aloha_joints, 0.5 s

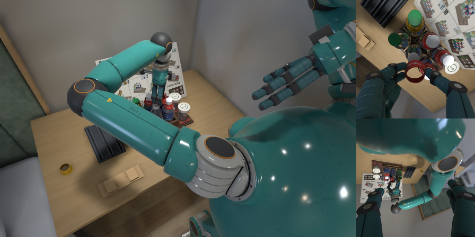R joints 139 28 -29 123 109 -97 21, 107 92 525, 33 54 -78, -59 76 28, 126, tips 0 -75 146, 12 74 147, -12 74 147. L joints 90 64 -65 105 -84 93 25, 458 195 218, 0 0 -100, 81 -58 0, 36, tips 0 27 146, 12 -25 146, -12 -27 147. Torso joints 472. Base. Camera -110 411 775, 58 -32 -75, -39 -92 9
[1.567, 1.120, -1.141, 1.835, -1.469, 1.625, 0.444, 0.29, 0.000, 0.027, 0.146, 0.012, -0.025, 0.146, -0.012, -0.027, 0.147, 2.422, 0.481, -0.498, 2.145, 1.897, -1.687, 0.363, 1.00, 0.000, -0.075, 0.146, 0.012, 0.074, 0.147, -0.012, 0.074, 0.147, 0.472, 0.000, 0.000, 0.000]

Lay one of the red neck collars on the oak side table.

[1.597, 0.881, -1.223, 1.908, -1.550, 1.567, 0.742, 0.17, 0.000, 0.021, 0.144, 0.012, -0.021, 0.146, -0.012, -0.022, 0.146, 2.428, 0.480, -0.497, 2.143, 1.898, -1.689, 0.364, 1.00, 0.000, -0.075, 0.146, 0.012, 0.074, 0.147, -0.012, 0.074, 0.147, 0.472, 0.000, 0.000, 0.000]
